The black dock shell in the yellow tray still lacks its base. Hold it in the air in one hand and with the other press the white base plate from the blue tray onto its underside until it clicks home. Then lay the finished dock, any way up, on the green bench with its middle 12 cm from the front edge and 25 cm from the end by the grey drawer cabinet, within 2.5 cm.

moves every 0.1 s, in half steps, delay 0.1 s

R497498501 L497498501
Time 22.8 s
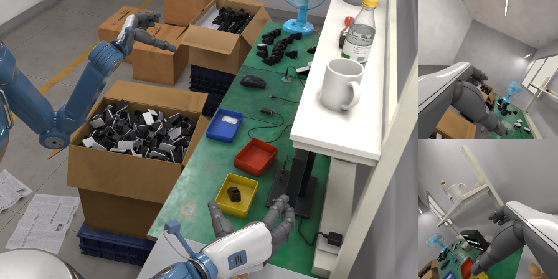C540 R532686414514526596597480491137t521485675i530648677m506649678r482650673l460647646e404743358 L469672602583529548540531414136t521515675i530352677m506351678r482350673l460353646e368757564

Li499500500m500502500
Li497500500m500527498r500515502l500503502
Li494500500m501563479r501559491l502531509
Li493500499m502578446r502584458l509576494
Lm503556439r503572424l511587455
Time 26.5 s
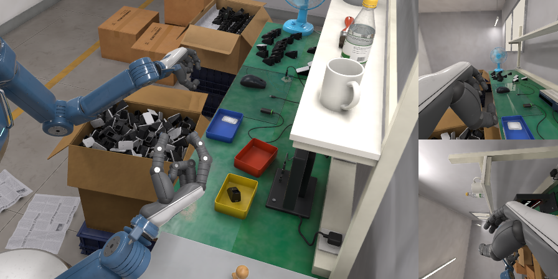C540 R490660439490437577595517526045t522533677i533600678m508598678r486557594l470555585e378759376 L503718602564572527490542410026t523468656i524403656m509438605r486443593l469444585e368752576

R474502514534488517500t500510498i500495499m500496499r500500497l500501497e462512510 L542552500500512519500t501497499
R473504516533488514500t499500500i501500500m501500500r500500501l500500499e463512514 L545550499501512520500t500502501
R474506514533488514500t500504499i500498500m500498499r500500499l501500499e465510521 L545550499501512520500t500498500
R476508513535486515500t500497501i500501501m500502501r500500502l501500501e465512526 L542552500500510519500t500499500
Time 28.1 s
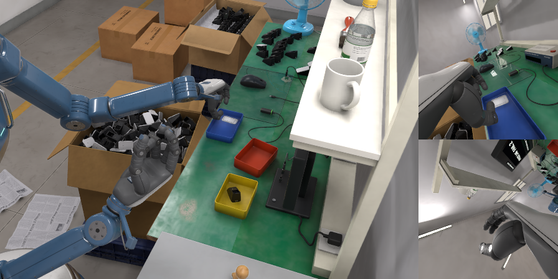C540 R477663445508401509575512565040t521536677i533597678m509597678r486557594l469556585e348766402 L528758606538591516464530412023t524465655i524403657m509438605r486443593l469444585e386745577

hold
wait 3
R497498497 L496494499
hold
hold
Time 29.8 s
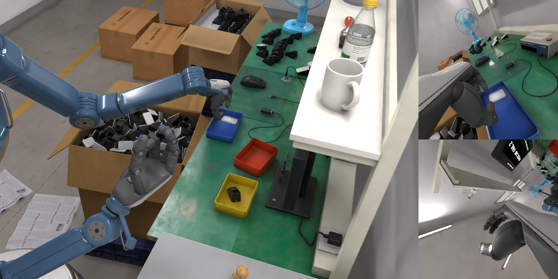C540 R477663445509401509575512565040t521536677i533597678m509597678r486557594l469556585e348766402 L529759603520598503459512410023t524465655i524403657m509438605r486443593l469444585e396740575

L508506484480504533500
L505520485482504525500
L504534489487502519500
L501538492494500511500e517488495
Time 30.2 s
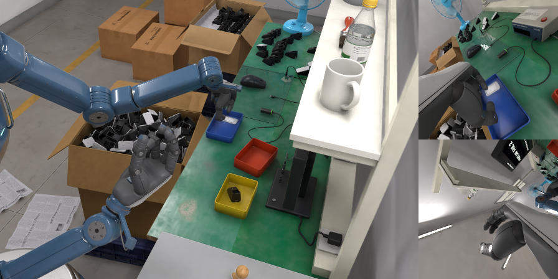C540 R477663445509401509575512565040t521536677i533597678m509597678r486557594l469556585e348766402 L530762599498599489457489410023t524465655i524403657m509438605r486443593l469444585e409732573

L499528497499500504500
L497512501
L498502499
hold
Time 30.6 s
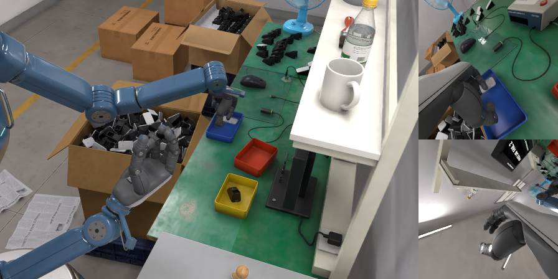C540 R477663445509401509575512565040t521536677i533597678m509597678r486557594l469556585e348766401 L530769598493599486457484411023t524465655i524403657m509438605r486443593l469444585e411731572

hold
hold
L499500497
L499504497
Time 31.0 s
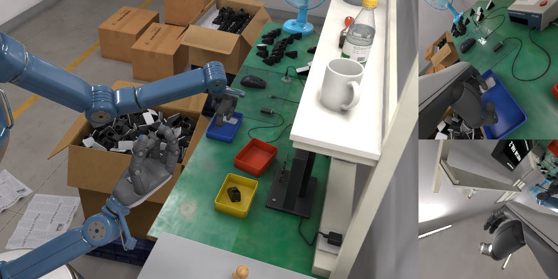C540 R477663445509401509575512565040t521536677i533597678m509597678r486557594l469556585e348766401 L530769598493599486457484411023t524465655i524403657m509438605r486443593l469444585e411731572

L499506497500498500500
hold
hold
L498498499
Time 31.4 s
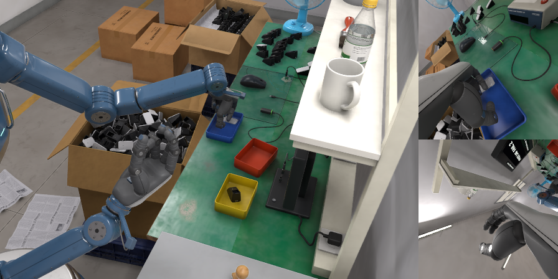C540 R477663445509401509575512565040t521536677i533597678m509597678r486557594l469556585e348766401 L530770598493599486458484411023t524465655i524403657m509438605r486443593l469444585e411731572

hold
hold
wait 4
L499498497
hold
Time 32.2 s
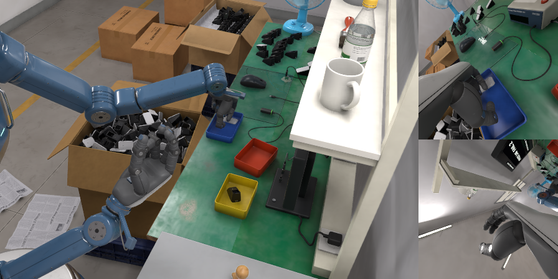C540 R477663445509401509575512565040t521536677i533597678m509597678r486557594l469556585e348766401 L530771598493599486458484411023t524465655i524403657m509438605r486443593l469444585e411732572

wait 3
L497498497
hold
hold
L498496499
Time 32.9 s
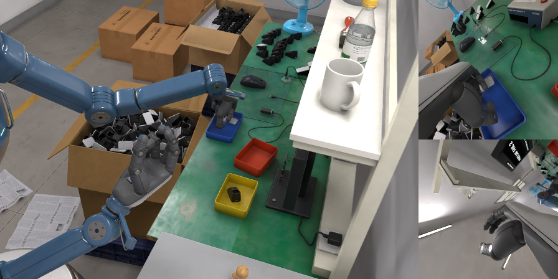C540 R477663445509401509575512565040t521536677i533597678m509597678r486557594l469556585e348766401 L530771598493599486458484411023t524465655i524403657m509438605r486443593l469444585e411732572

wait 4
L497496497
L496496492
L494496487
L492498482
L490498480
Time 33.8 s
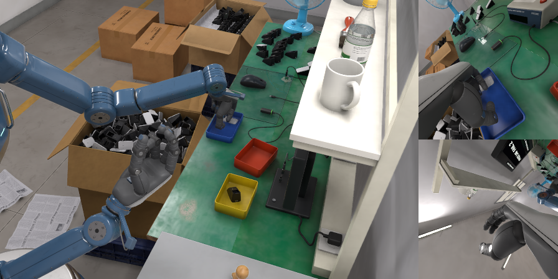C540 R477663445509401509575512565040t521536677i533597678m509597678r486557594l469556585e348766401 L529771597493599486458484411023t524465655i524403657m509438605r486443593l469444585e410732571

L491496478
L493496478
L493496478
L493496478
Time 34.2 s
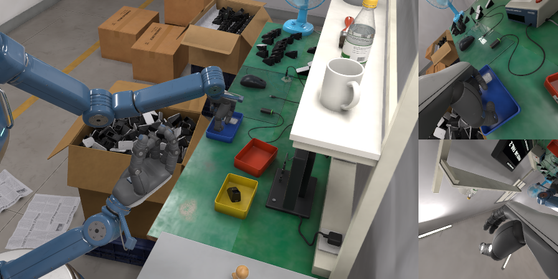C540 R477663445509401509575512565040t521536677i533597678m509597678r486557594l469556585e348766402 L528771593494599486458484410023t524465655i524403657m509438605r486443593l469444585e409734570

L493496478
L490498480
L490498481
L494496487
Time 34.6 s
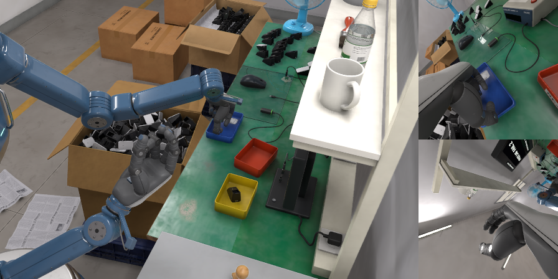C540 R477663445509401509575512565040t521536677i533597678m509597678r486557594l469556585e348766402 L527771589494599486458484410023t524465655i524403657m509438605r486443593l469444585e408736568

hold
hold
hold
L501494509
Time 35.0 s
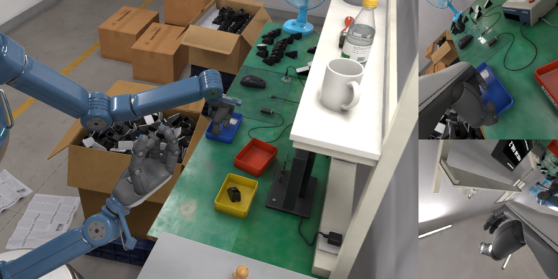C540 R477663445509401509575512565040t521536677i533597678m509597678r486557594l469556585e348766402 L526771588493599486458484411023t524465655i524403657m509438605r486443593l469444585e408736568

L505492517
L507490528
L508490531
L510492536
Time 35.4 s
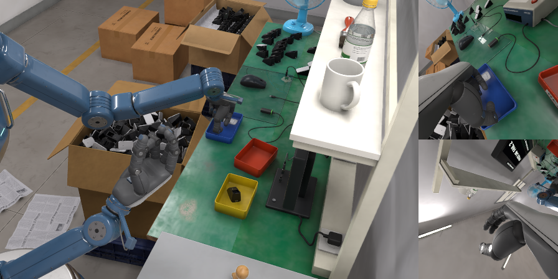C540 R477663445509401509575512565040t521536677i533597678m509597678r486557594l469556585e348766401 L527770591493599486458484411023t524465655i524403657m509438605r486443593l469444585e409735569

L512496532
L508500524501502498500
L503504514
L498506506
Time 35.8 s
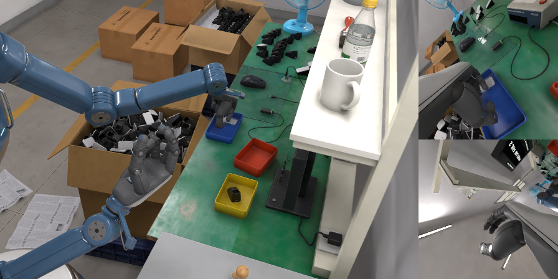C540 R477663445509401509575512565040t521536677i533597678m509597678r486557594l469556585e348766401 L530770598493599485458484411023t524465655i524403657m509438605r486443593l469444585e411732571

L498504499
hold
hold
hold
